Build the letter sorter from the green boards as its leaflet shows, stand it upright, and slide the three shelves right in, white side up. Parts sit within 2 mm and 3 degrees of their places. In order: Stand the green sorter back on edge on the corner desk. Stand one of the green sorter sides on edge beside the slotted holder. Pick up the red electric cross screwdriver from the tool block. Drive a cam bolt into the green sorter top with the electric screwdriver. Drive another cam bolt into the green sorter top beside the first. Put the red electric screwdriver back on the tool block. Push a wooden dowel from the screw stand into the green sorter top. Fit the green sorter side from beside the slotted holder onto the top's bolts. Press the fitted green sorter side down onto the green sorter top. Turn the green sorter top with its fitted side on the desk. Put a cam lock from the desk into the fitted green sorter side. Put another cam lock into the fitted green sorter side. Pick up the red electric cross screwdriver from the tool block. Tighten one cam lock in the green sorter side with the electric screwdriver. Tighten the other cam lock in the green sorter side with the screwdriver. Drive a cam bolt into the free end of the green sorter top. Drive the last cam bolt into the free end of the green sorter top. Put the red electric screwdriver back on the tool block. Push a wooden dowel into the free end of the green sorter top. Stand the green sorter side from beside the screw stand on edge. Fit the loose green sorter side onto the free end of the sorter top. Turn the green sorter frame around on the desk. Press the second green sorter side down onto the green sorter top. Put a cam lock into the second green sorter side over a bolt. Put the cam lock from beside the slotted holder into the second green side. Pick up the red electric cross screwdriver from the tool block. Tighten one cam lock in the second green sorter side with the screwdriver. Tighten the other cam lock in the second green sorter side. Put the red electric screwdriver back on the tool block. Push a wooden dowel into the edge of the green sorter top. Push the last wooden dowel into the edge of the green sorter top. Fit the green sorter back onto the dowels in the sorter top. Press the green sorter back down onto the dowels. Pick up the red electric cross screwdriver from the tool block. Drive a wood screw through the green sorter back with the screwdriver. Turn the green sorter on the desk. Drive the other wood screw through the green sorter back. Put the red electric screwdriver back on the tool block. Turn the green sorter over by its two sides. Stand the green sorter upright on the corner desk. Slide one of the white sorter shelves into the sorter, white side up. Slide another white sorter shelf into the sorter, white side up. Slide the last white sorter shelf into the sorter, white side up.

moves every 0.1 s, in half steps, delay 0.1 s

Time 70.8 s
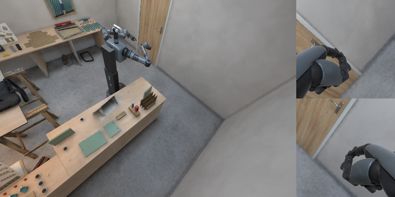C556 R544833725508599511556486582000t535577595i530610620m506540565r487537560e539805610 L474836780512599507413514452000t536423595i530390621m506460565r487462559e356798767

B564500500
B560500500
B555500500
B550500500
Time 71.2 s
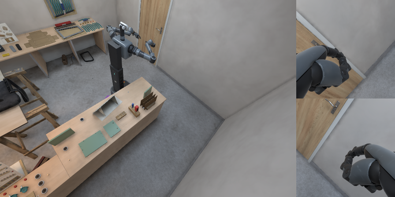C556 R565834749508599511556486582000t535577595i530610620m506540565r487537560e561805636 L494836804512599507413514453000t536423595i530390621m506460565r487462559e378798793

B543500500
B535500500
B527500500
B519500499
